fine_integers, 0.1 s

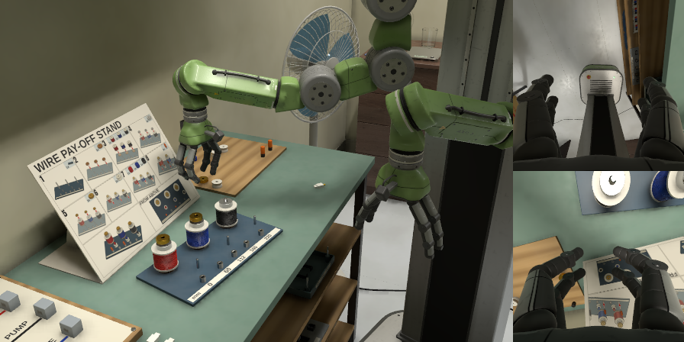R 383 -537 117, 1 0 -100, 100 5 1, 42, tips 18 -29 146, 18 29 146, -18 29 147, -18 -29 146. L 388 35 171, 0 0 -100, 0 -100 0, 126, tips 18 74 147, 18 -74 147, -18 -74 147, -18 74 147. Base. Camera 1205 430 748, -65 -61 -45, -67 74 -3
38343,-53653,11736,21668,22721,136,4236,1818,-2915,14642,1842,2922,14615,-1842,2911,14669,-1842,-2938,14642,38761,3472,17100,-31413,-1,33,12610,1842,7400,14657,1842,-7409,14653,-1842,-7409,14653,-1842,7407,14654,0,0,0

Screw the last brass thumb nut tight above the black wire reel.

34685,-57384,11507,19809,24356,1,4243,1818,-2886,14639,1842,2933,14610,-1842,2899,14675,-1842,-2965,14634,38767,3443,17099,-31401,1,22,12610,1842,7400,14657,1842,-7409,14653,-1842,-7409,14653,-1842,7407,14654,-3,-2,-1
